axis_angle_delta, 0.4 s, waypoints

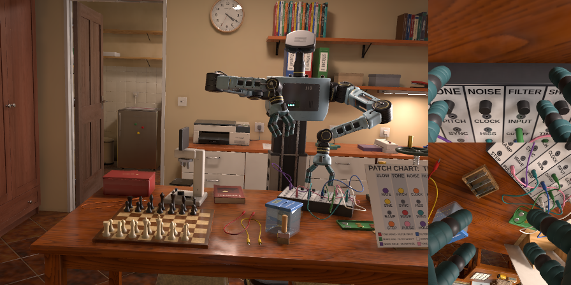R 472 -158 1091, 33 18 -93, -40 92 3, 48, tips 19 -32 131, 19 32 131, -19 32 131, -19 -32 131. L 370 55 849, 19 -9 -98, 42 91 0, 88, tips 19 52 131, 19 -52 131, -19 -60 130, -19 46 132. Base. Camera 2295 -551 1319, -99 5 -15, 4 100 3

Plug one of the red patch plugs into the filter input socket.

right position: 4.7 -3.4 -9.5; rotation: -0.06 0.19 -0.98 32.3; gripper: 4.8; thumb: 0.0 -0.1 0.0; index: 0.0 0.0 0.0; middle: 0.0 0.0 0.0; ring: 0.0 0.0 0.0
left position: 3.4 8.0 1.1; rotation: 0.16 0.17 -0.97 18.9; gripper: 8.8; thumb: 0.0 0.0 0.0; index: 0.0 0.0 0.0; middle: 0.0 0.8 0.1; ring: 0.0 0.5 -0.1
base: 0.0 0.0 0.0
